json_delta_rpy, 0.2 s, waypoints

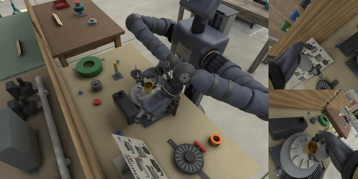R 394 68 952, 1 1 -100, 58 -81 0, 45, tips 14 17 124, 24 76 125, 6 77 125, -10 43 56, -22 42 51. L 520 300 1073, 0 0 -100, -100 3 0, 96, tips 15 12 123, 23 -106 124, 6 -106 125, -10 -40 66, -21 -39 60. Base. Camera 712 588 1639, -26 -59 -76, -89 45 -4

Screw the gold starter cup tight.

{"right": {"position": {"x": 0.3, "y": 0.7, "z": 0.0}, "rotation": {"roll": -0.4, "pitch": 0.5, "yaw": -20.7}, "grip": 0.32, "thumb": {"thumb_x": 4.6, "thumb_y": 20.7, "thumb_z": -4.0}, "index": {"index_x": -1.3, "index_y": -9.2, "index_z": -1.6}, "middle": {"middle_x": 0.0, "middle_y": -10.0, "middle_z": -2.6}, "ring": {"ring_x": -0.1, "ring_y": -0.2, "ring_z": 0.0}, "little": {"little_x": 0.5, "little_y": -0.4, "little_z": 0.1}}, "left": {"position": {"x": 0.3, "y": -0.3, "z": -0.1}, "thumb": {"thumb_x": -0.1, "thumb_y": -0.3, "thumb_z": 0.1}, "index": {"index_x": -0.6, "index_y": -0.1, "index_z": 0.0}, "middle": {"middle_x": -0.4, "middle_y": 0.0, "middle_z": 0.0}, "ring": {"ring_x": -0.1, "ring_y": -0.1, "ring_z": -0.6}, "little": {"little_x": 0.4, "little_y": 0.0, "little_z": -0.1}}, "base": {"forward": 0.6, "left": 0.0, "turn_left": 0.0}}
